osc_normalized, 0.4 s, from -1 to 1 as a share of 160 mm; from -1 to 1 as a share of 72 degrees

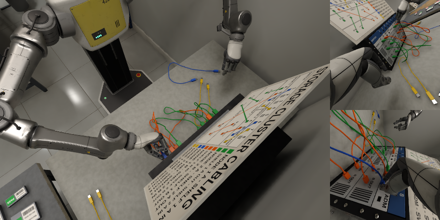R 750 -166 221, 79 4 -61, -2 100 3, 1, tips 17 39 134, 17 62 136, 7 49 68, -11 47 60. L 622 348 193, 14 -21 -97, -66 71 -25, 11, tips 15 -31 134, 16 -70 135, 7 -47 80, -11 -43 71. Base. Camera 830 -220 941, -29 24 -93, 65 76 -1

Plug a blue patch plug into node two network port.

[0.005, -0.015, -0.019, 0.000, 0.000, 0.000, 1.00, 0.000, 0.000, 0.000, 0.000, 0.000, 0.000, 0.000, 0.000, 0.000, 0.000, 0.000, 0.000, -0.002, 0.001, 0.001, 0.000, 0.000, 0.000, 0.78, 0.000, 0.000, 0.000, 0.000, 0.000, 0.000, 0.000, 0.000, 0.000, 0.000, 0.000, 0.000, 0.000, 0.000, 0.000]
